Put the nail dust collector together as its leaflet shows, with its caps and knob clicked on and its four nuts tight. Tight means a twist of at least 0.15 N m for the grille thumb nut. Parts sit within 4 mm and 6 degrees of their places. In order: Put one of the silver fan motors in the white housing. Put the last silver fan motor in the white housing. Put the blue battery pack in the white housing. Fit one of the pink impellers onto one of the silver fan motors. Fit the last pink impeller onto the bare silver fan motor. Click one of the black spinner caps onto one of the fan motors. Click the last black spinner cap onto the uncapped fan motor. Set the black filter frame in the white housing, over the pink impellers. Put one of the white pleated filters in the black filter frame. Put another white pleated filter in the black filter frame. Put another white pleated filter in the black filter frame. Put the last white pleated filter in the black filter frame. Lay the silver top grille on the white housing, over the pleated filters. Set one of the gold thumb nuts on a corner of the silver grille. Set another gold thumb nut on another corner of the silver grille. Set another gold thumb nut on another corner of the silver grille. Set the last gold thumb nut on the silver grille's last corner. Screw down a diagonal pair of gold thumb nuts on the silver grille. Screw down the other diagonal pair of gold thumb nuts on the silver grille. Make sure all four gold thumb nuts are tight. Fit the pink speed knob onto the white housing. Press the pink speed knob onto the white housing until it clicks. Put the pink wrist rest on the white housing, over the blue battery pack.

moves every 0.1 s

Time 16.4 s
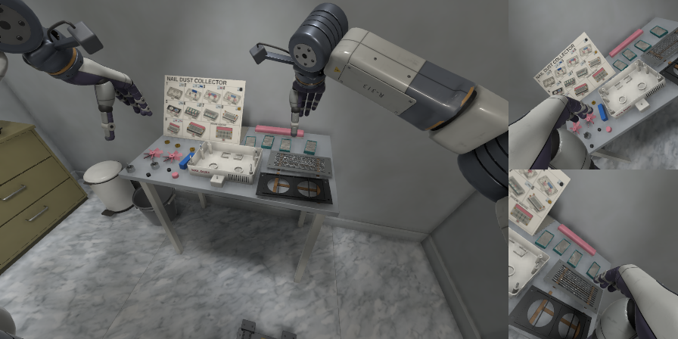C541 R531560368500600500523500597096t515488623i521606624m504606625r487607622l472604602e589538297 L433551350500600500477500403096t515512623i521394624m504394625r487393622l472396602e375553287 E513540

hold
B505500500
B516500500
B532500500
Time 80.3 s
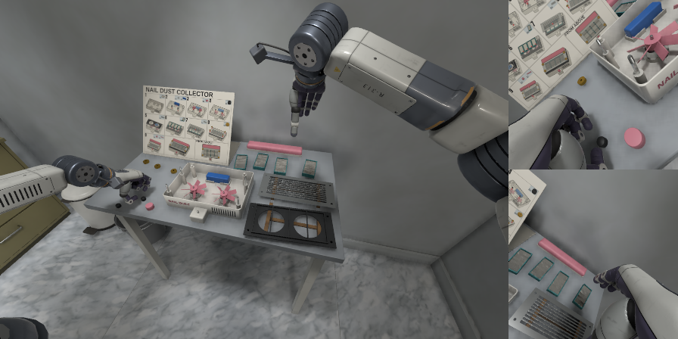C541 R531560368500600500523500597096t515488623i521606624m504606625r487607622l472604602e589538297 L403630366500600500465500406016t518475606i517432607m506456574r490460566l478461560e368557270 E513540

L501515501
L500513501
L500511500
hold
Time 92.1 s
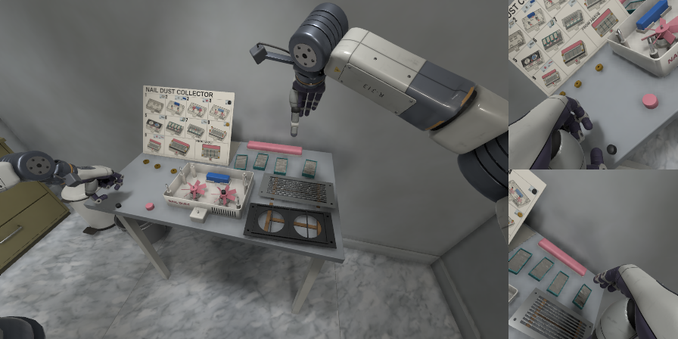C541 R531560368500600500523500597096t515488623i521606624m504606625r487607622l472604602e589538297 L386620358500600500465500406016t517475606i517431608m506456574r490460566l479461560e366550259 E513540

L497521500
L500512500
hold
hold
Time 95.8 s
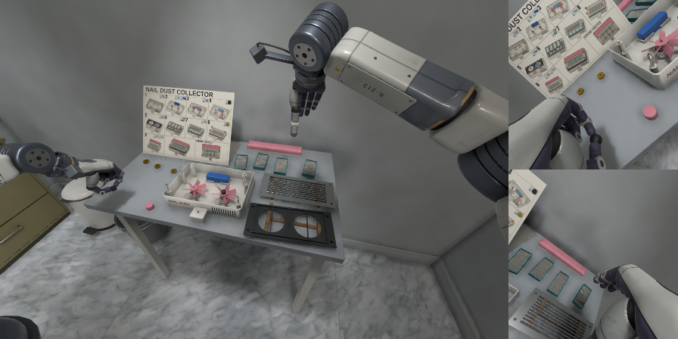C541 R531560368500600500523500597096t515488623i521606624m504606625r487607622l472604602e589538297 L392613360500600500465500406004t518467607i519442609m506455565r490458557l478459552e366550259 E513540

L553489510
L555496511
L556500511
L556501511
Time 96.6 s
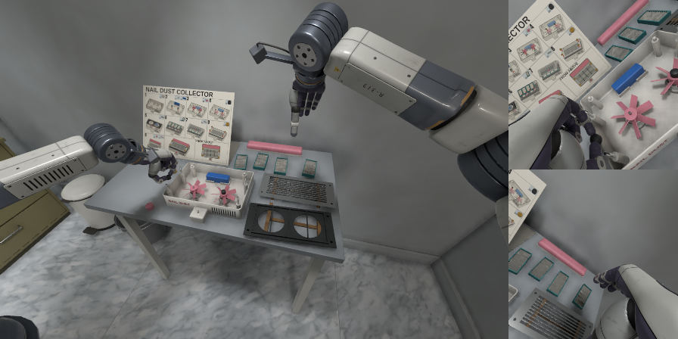C541 R531560368500600500523500597096t515488623i521606624m504606625r487607622l472604602e589538297 L432610367500600500465500406004t518467607i519442609m506455565r490458557l478459552e373562281 E513540

L543514508e517514529
L533520506501501500500e514514521
L520524503e509512512
L509522501
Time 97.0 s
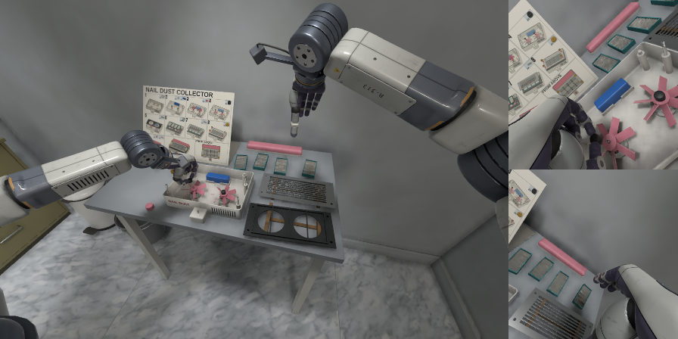C541 R531560368500600500523500597096t515488623i521606624m504606625r487607622l472604602e589538297 L448616370500600500464500407004t518467607i519442609m506455565r490458557l478459552e378568291 E513540

L502516500
L500508500
hold
hold
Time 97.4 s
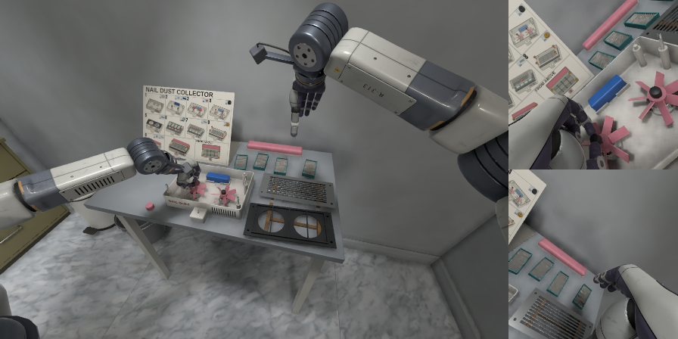C541 R531560368500600500523500597096t515488623i521606624m504606625r487607622l472604602e589538297 L449621370500600501464501407004t518467607i519442609m506455565r490458557l478459552e379569291 E513540

hold
L499501500
L499502500499500500500
L499504500
L500504500
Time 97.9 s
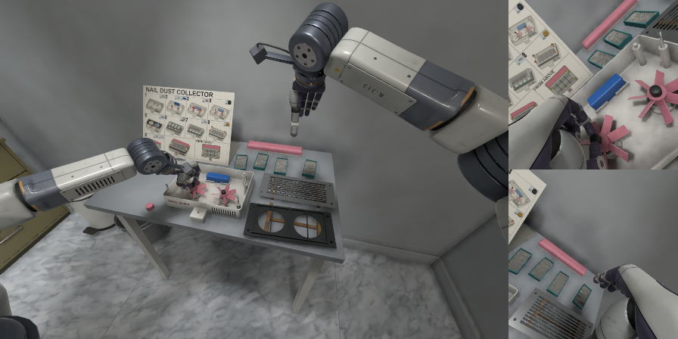C541 R531560368500600500523500597096t515488623i521606624m504606625r487607622l472604602e589538297 L449622370500600500464500407004t518467607i519442609m506455565r490458557l478459552e379569291 E513540

L500505500
L500504500
L500503500
hold
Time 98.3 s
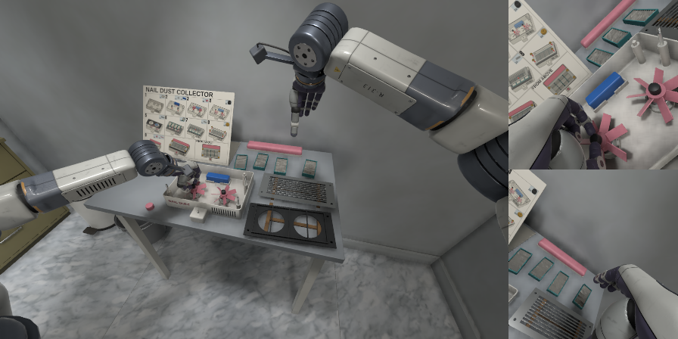C541 R531560368500600500523500597096t515488623i521606624m504606625r487607622l472604602e589538297 L449624370500600500464500407004t518467607i519442609m506455565r490458557l478459552e379569291 E513540

hold
hold
L500502500t500493496i501509494r500500501l501501501
L500504500t501486492i503515490m500501501
L500506500t502481489i504519487m500501500r500499500
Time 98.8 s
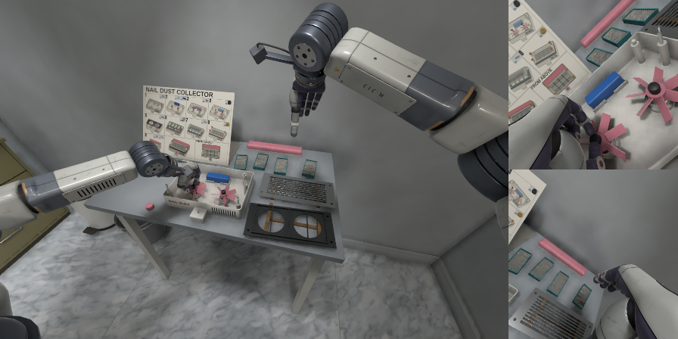C541 R531560368500600500523500597096t515488623i521606624m504606625r487607622l472604602e589538297 L449624371500600500464500407003t517467606i518442608m506456565r490458558l479459553e379570291 E513540

L500508500m500500499r500499499l500499499
L499511500i505520487m500499498r500499498
L499514500i504520487
L499514500l500500499
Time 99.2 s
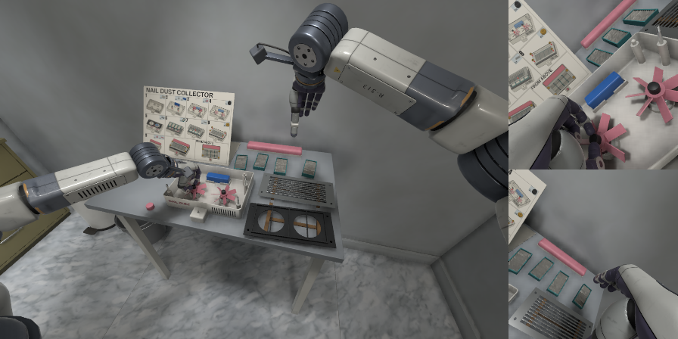C541 R531560369500600500523500597096t515488623i521606624m504606625r487607622l472604602e589538298 L449625371501600501464501407004t517467606i518442608m506455564r490457557l478458552e379570292 E513540

hold
hold
L499508499
L499502499
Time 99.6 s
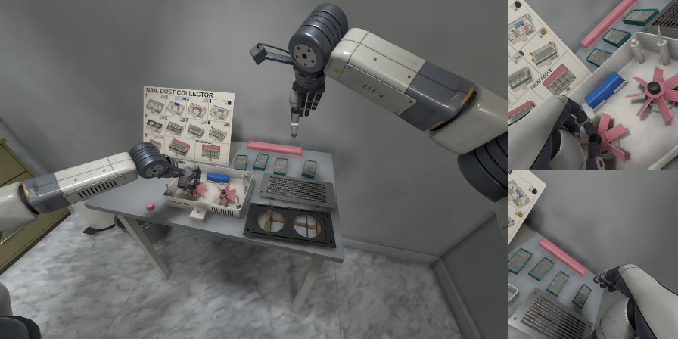C541 R531560368500600500523500597096t515488623i521606624m504606625r487607622l472604602e589538297 L449625371500600501464501407004t517467606i519442608m506455563r490457556l478458551e379570292 E513540

L499499500
L499497500t503480488m500500499
L500496499
L500497500
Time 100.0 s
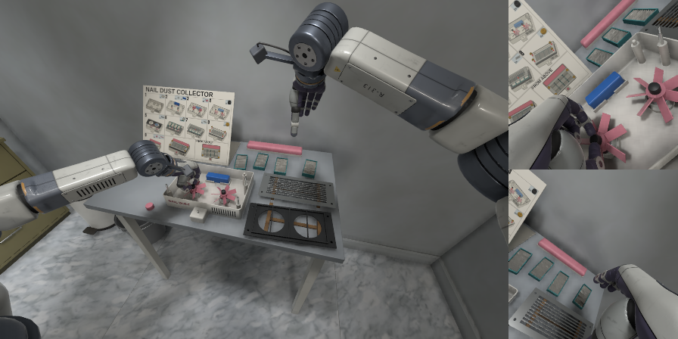C541 R531560368500600500523500597096t515488623i521606624m504606625r487607622l472604602e589538297 L449624370500600500464500407003t516467607i519442608m506455563r490457556l478458551e379569291 E513540

hold
hold
hold
L500502500
L500504499t503484491i503515490
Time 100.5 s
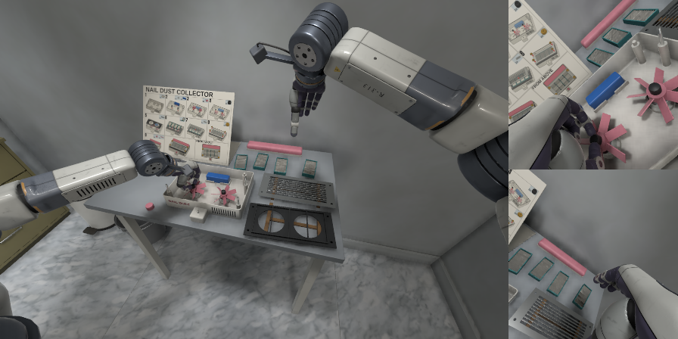C541 R531560368500600500523500597096t515488623i521606624m504606625r487607622l472604602e589538297 L449624370500600500464500407003t516467607i519442609m506455562r490457556l478458551e379570291 E513540

Lt501494497i501506497
L500501500t500501500i500499500
Lt500504500i500497500
Lt500506500i500495500
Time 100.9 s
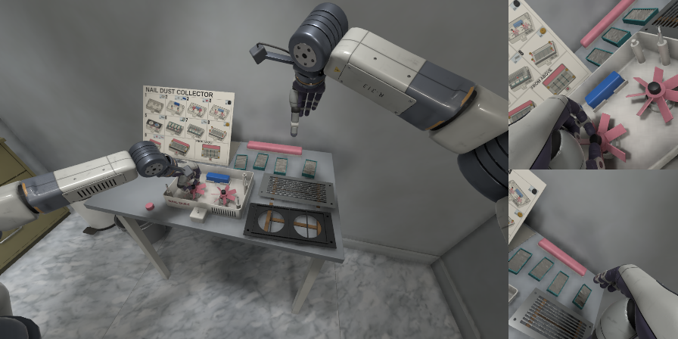C541 R531560368500600500523500597096t515488623i521606624m504606625r487607622l472604602e589538297 L449624370500600500464500407006t516468607i518441609m506455562r490457556l478458551e379570291 E513540

Lt500508501i499492499m500501505r500501502l500500503
Lt501502499m500501506r500502506l500501503
Lt501499499i499497499m500500506r500500505l501502506
Lm500500506r500501503
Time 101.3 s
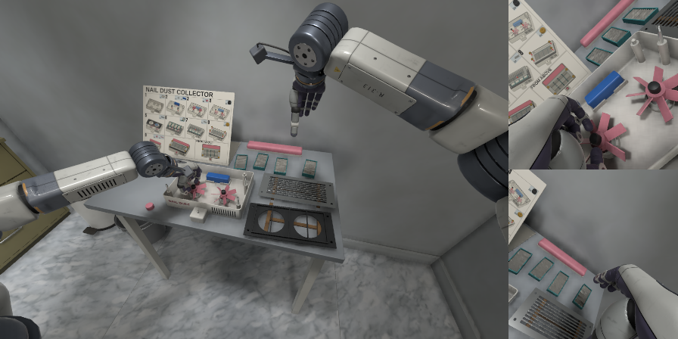C541 R531560368500600500523500597096t515488623i521606624m504606625r487607622l472604602e589538297 L449625370500600500464500407014t517474607i518434608m506456568r490459560l478459554e379570291 E513540

Li500501500m500500505r500500502l500500503
Lt500499500m500501504r500500502l500500502
L500499500r500500502
Lr500500502
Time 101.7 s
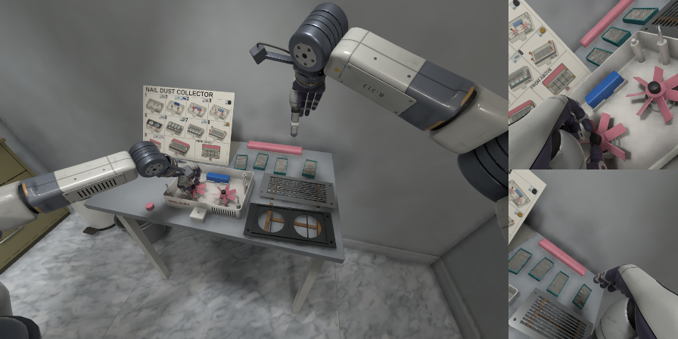C541 R531560368500600500523500597096t515488623i521606624m504606625r487607622l472604602e589538297 L449624370500600500464500407012t517472606i518434608m507457574r490459564l478460558e379570291 E513540

Ll501500501
Lr500500502
Lr500501501
L500496500r500501501
L500488500
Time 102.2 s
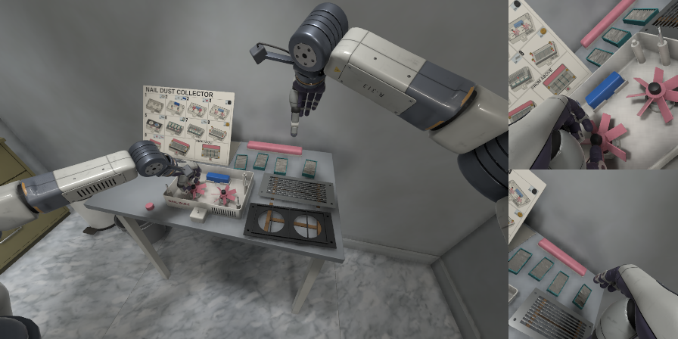C541 R531560368500600500523500597096t515488623i521606624m504606625r487607622l472604602e589538297 L449623370500600500464500407011t517471606i518434608m507457574r490460566l479460559e379570291 E513540

L500477500
L500469500
L500468500
L500474500
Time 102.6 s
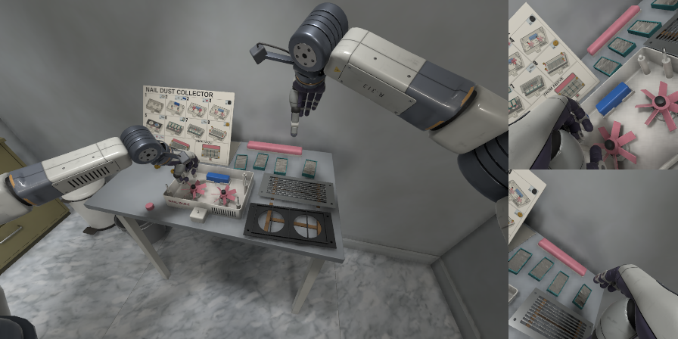C541 R531560368500600500523500597096t515488623i521606624m504606625r487607622l472604602e589538297 L449613370500600500464500407011t517471606i518434608m507457574r490460566l479460559e379567291 E513540

L500484500
hold
hold
hold
hold
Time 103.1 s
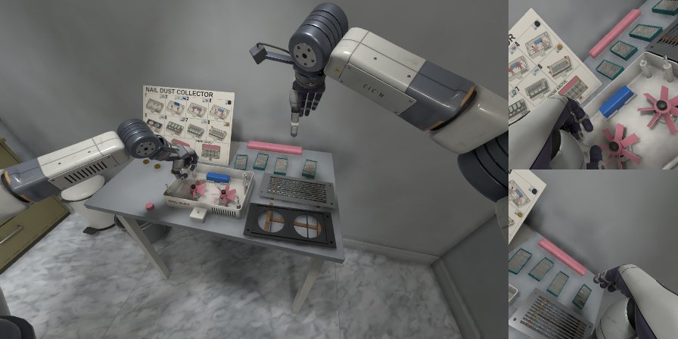C541 R531560368500600500523500597096t515488623i521606624m504606625r487607622l472604602e589538297 L449609370500600500464500407011t517471606i518434608m507457574r490460566l479460559e379566291 E513540

B500500507
B500500519
B500500533
B500500545
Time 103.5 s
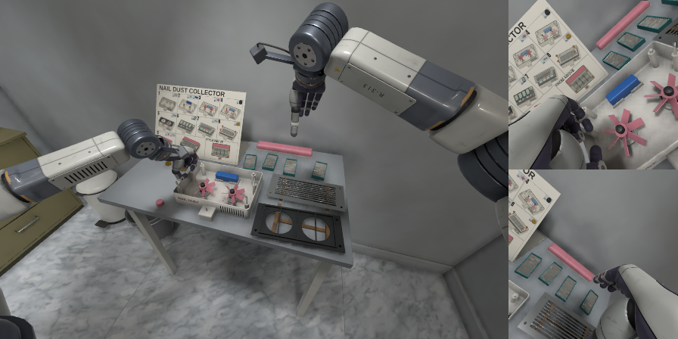C541 R531560368500600500523500597096t515488623i521606624m504606625r487607622l472604602e590538295 L449609370500600500464500407011t517471606i518434608m507457574r490460566l479460559e380566293 E513540

B500500556
B500500566
B500500572
B500500576
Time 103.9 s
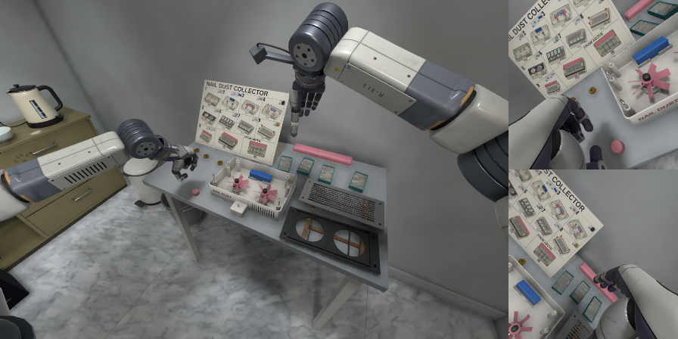C541 R531560368500600500523500597096t515488623i521606624m504606625r487607622l472604602e589538297 L449609370500600500464500407011t517471606i518434608m507457574r490460566l479460559e379566291 E513540

B500500576
B500500574
B500500571
B500500564
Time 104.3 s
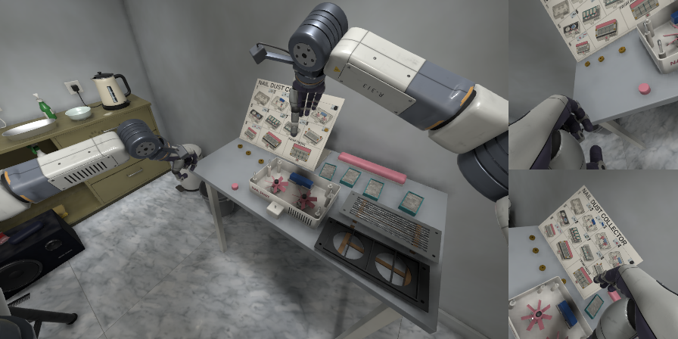C541 R531560368500600500523500597096t515488623i521606624m504606625r487607622l472604602e591538295 L449609370500600500464500407011t517471606i518434608m507457574r490460566l479460559e381566294 E513540

B500500557
B500500545
B500500532
B500500519
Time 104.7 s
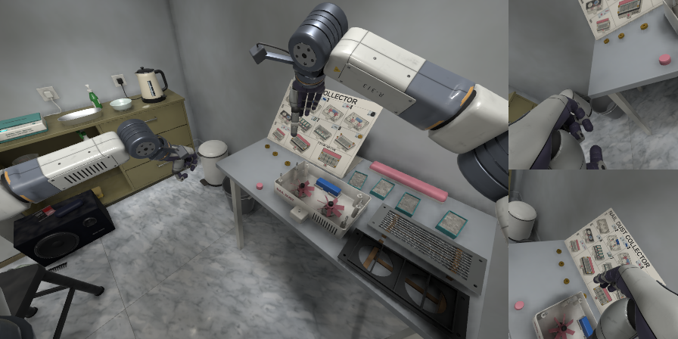C541 R531560368500600500523500597096t515488623i521606624m504606625r487607622l472604602e589538297 L449609370500600500464500407011t517471606i518434608m507457574r490460566l479460559e379566291 E513540

hold
hold
hold
hold
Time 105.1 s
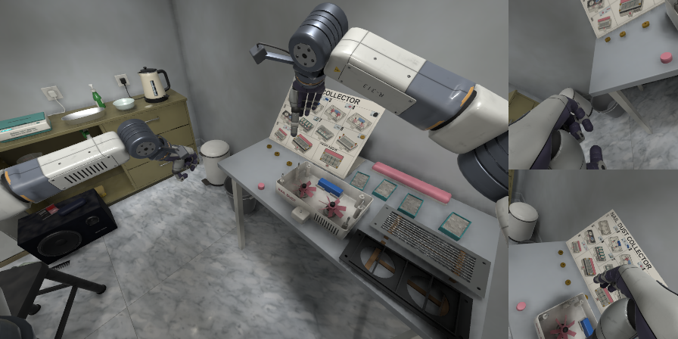C541 R531560368500600500523500597096t515488623i521606624m504606625r487607622l472604602e589538297 L449609370500600500464500407011t517471606i518434608m507457574r490460566l479460559e379566291 E513540

hold
hold
E501513
E503535
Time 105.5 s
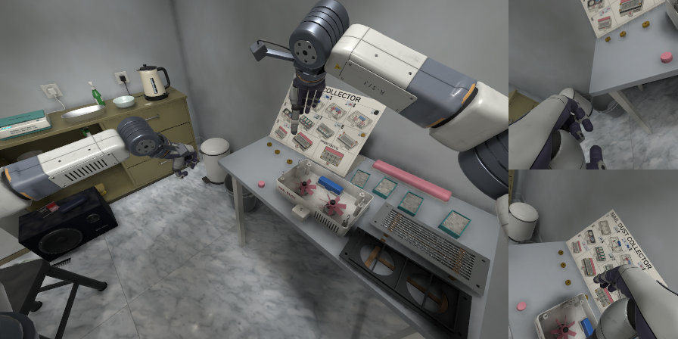C542 R531559369500600500523500597096t515488623i521606624m504606625r487607622l472604602e589537297 L449609371500600500464500407011t517471606i518434608m507457574r490460566l479460559e379566292 E513542

E504554
E505556
E503539
hold
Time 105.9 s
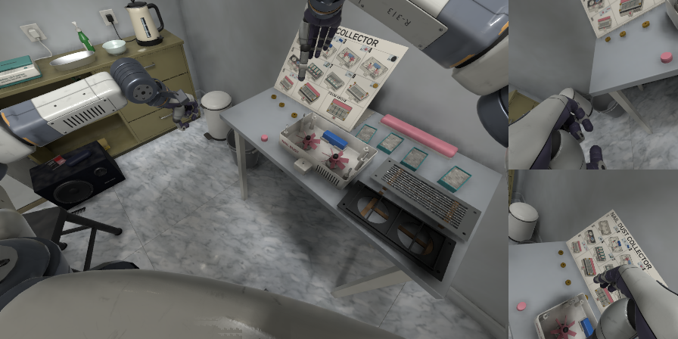C554 R533555371500600500525500597096t515488623i521606624m504606625r487607622l472604602e590533298 L451605374500600500463500407011t517471606i518434608m507457574r490460566l479460559e380561296 E514554

hold
hold
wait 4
R500501500500500501500
R499502499499500503500
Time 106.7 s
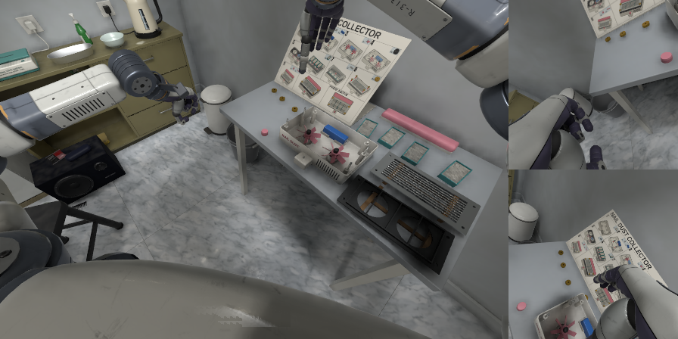C555 R533555371500600500525500597096t515488623i521606624m504606625r487607622l472604602e591533299 L451604374500600500463500407011t517471606i518434608m507457574r490460566l479460559e380561297 E514554

R497503498498499505500
R496505496498499507500e506501498
R494506495497499510500e508501497
R493506493496499513500e512503495
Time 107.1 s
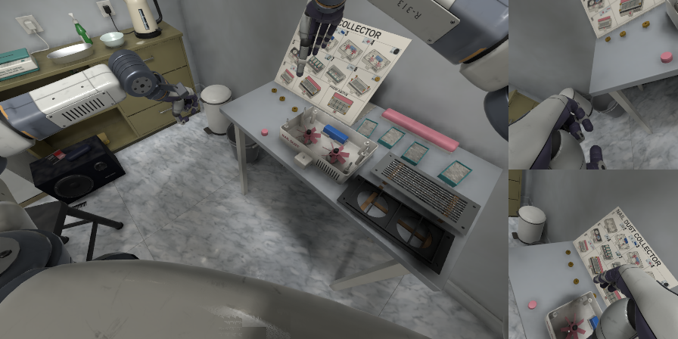C555 R531557369491600497523505597096t515488623i521606624m504606625r487607622l472604602e593534298 L451604374500600500463500407011t517471606i518434608m507457574r490460566l479460559e380561296 E514554

R491506492495499516500e513506495
R490506490494500519500e515506494
R488505488493500522500e518507492
R488503485492501524500e520510491
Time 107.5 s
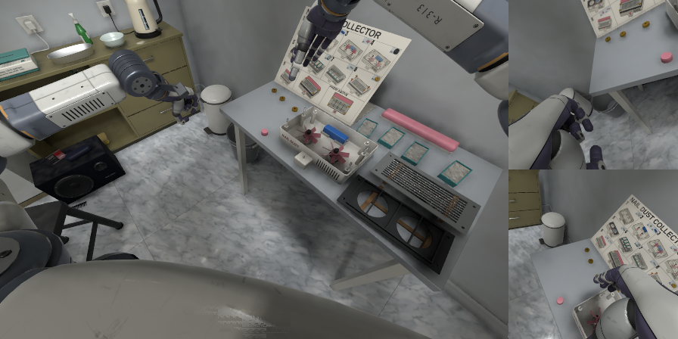C555 R527559366470595490520516597096t515488623i521606624m504606625r487607622l472604602e598536295 L451604374500600500463500407011t517471606i518434608m507457574r490460566l479460559e380561296 E514554

R487500484490502526500e520510490
R487496482488503529500e520509489
R488491481487504531500e522510487
R490485480486505533500e524513485
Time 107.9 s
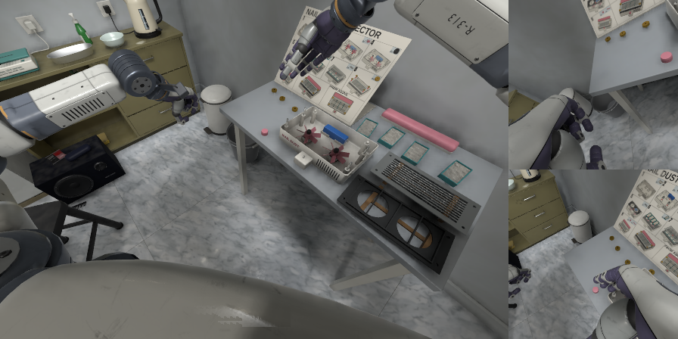C555 R521557359438576480514536592096t515488623i521606624m504606625r487607622l472604602e607540291 L451604374500600500463500407011t517471606i518434608m507457574r490460566l479460559e380561296 E514554

R493479481484507535500e524513484
R497474482481508537500e525512481
R502468484479510539500e526512478
R509465487477511540500e526513476
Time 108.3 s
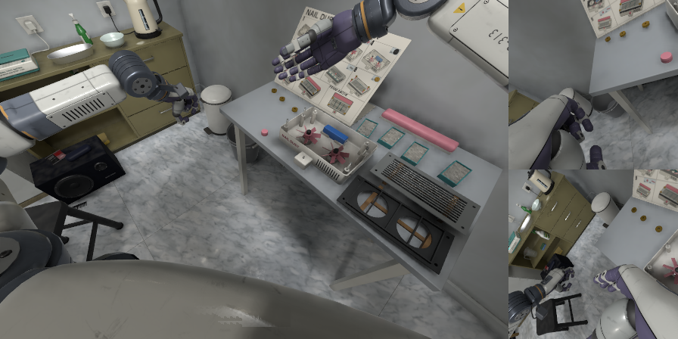C555 R517545351407526476497562579096t515488623i521606624m504606625r487607622l472604602e616544284 L451604374500600500463500407011t517471606i518434608m507457574r490460566l479460559e380561297 E514554

R516461491475512541500e525515476
R524459495473513541500e525513474 Le500494500
R533460500471514542500e525512472
R542466505468515542500e523512470
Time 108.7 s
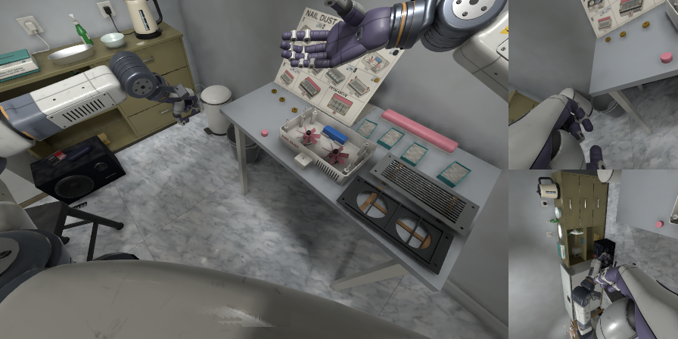C555 R523530349404473491473576559096t515488623i521606624m504606625r487607622l472604602e626550274 L451605374500600500463500407011t517471606i518434608m507457574r490460566l479460559e380561297 E514554

R550469510466516543500e522512468
R556477512465516542500e521511466
R563486514464516543500e520510464
R568497515463516542500e519509462
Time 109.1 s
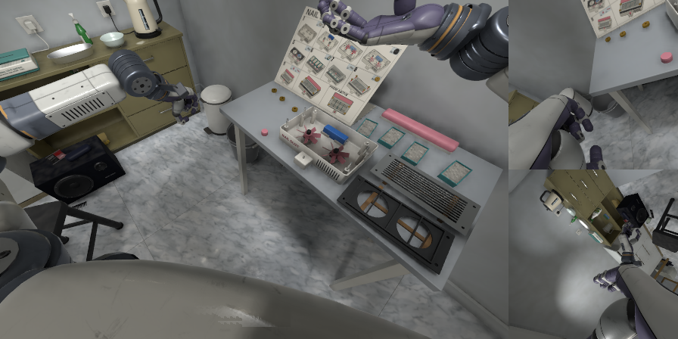C555 R548516355442429539435570530096t515488623i521606624m504606625r487607622l472604602e634553261 L451604374500600500463500407011t517471606i518434608m507457574r490460566l479460559e380561297 E514554

R570509514462517542500e516508463
R569521511461517541500e514506463
R567531506461517541500e513504462
R563538501462517540500
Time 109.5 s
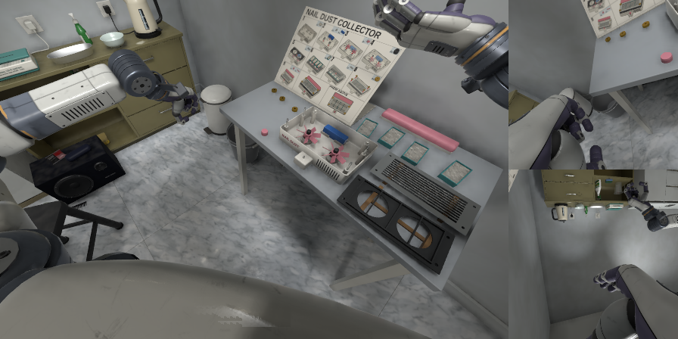C555 R574521361488439578411542520096t515488623i521606624m504606625r487607622l472604602e640555246 L451604374500600500463500407011t517471606i518434608m507457574r490460566l479460559e380561296 E514554

R557542496463517538500
R550542492464517537500e506497471
R540540488465516534500e505495475
R530537484467515532500e503494482
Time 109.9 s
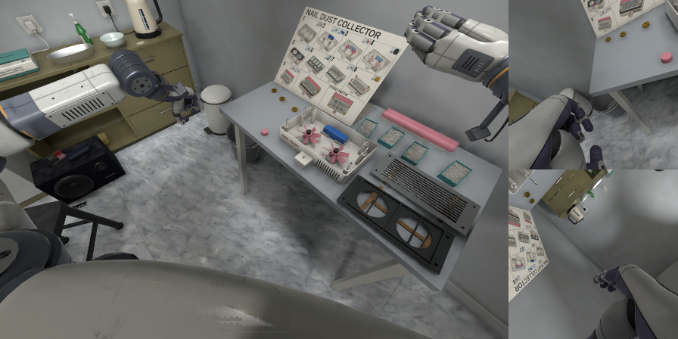C555 R599542359532496595405501532096t515488623i521606624m504606625r487607622l472604602e643555234 L451604374500600500463500407011t517471606i518434608m507457574r490460566l479460559e380561297 E514554

R522535479468514529500e502494485
R514532474469512527500e502495485
R507530470469510526500
R501528466470509524500
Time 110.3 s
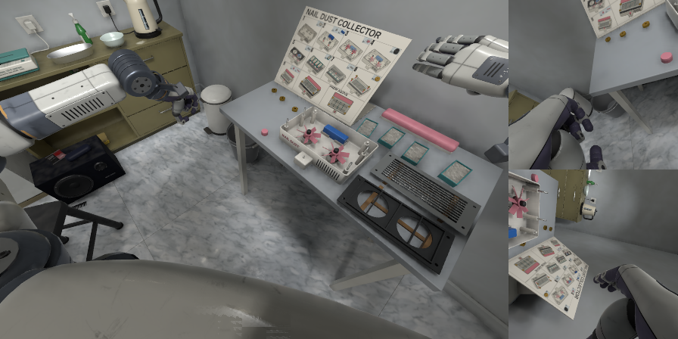C555 R606555350539543582414485549096t515488623i521606624m504606625r487607622l472604602e644552228 L451604374500600500463500407011t517471606i518434608m507457574r490460566l479460559e380561296 E514554

R496526464471508522500
R492522462472506520500
R490518461473505518500
R488514460475504516500
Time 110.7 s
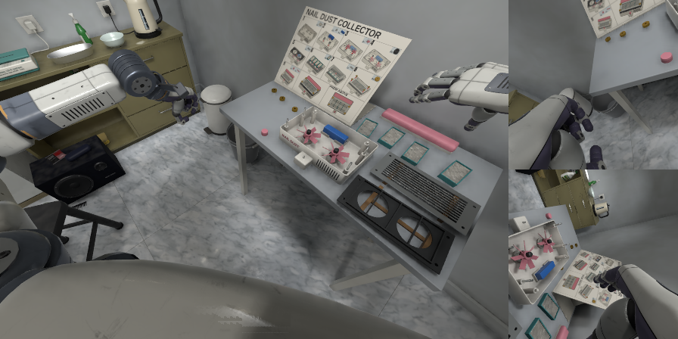C555 R603567333526583550425484565096t515488623i521606624m504606625r487607622l472604602e644551223 L451604374500600500463500407011t517471606i518434608m507457574r490460566l479460559e380561296 E514554

R487511461477503514500
R488508463478501512500
R488505466480500510500
R489503469483500509500
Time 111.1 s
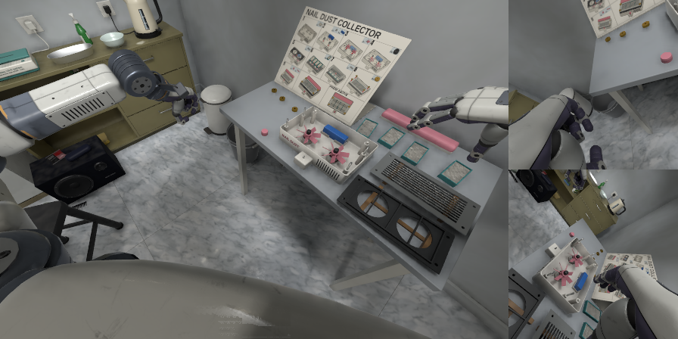C555 R597571317511597522429492570096t515488623i521606624m504606625r487607622l472604602e644550220 L451604374500600500463500407011t517471606i518434608m507457574r490460566l479460559e380561297 E514554

R490502472485500508500
R492501476488500506500
R493500480490500505500
R495499485492500503500
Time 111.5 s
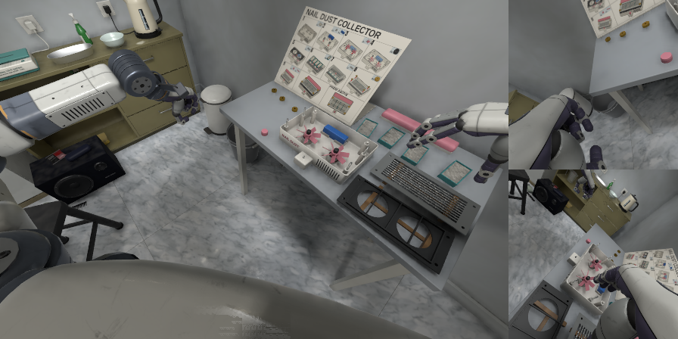C555 R594572306502600505429498571096t515488623i521606624m504606625r487607622l472604602e644550218 L451604374500600500463500407011t517471606i518434608m507457574r490460566l479460559e380561297 E514554

R497499490494500502500
hold
R499500498499499501500
hold
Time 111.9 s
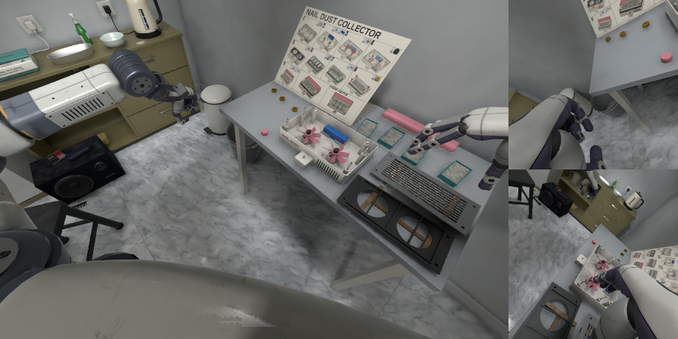C555 R593572303500600500429500571096t515488623i521606624m504606625r487607622l472604602e644549218 L451604374500600500463500407011t517471606i518434608m507457574r490460566l479460559e380561297 E514554

R500500500
hold
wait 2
Ri501500500r500487501l500497502
Ri502500500m501500500r500460494l502476507
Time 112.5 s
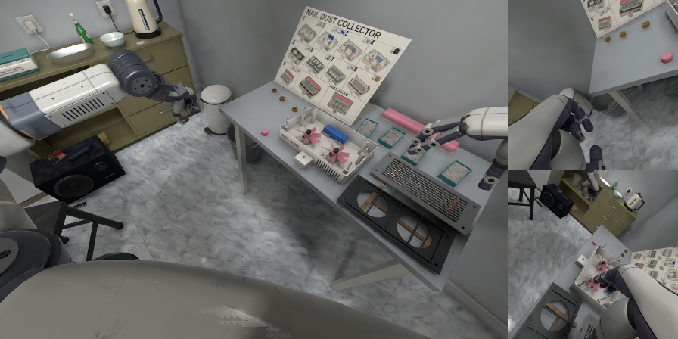C555 R593572303500600500429500570096t515488623i521606624m504606625r487606622l472604602e644549218 L451604374500600500463500407011t517471606i518434608m507457574r490460566l479460559e380561297 E514554

Ri502500500m502500500r502439468l506444494
Rm502500500r503450451l507440465
Rr502476457l504463454
Rr501495479l501491465
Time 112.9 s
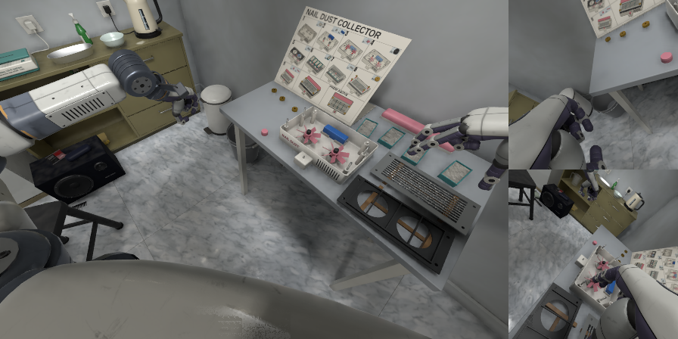C555 R593572303500600500429500570096t515488623i523606624m506606625r490540576l479538574e644549218 L451604374500600500463500407011t517471606i518434608m507457574r490460566l479460559e380561297 E514554

hold
Rt500502501i501497501m500498500r500501495l501501495
R501500500502500502500t500512501i501492501m500488500r500501495
R501501499506501506500t500511501
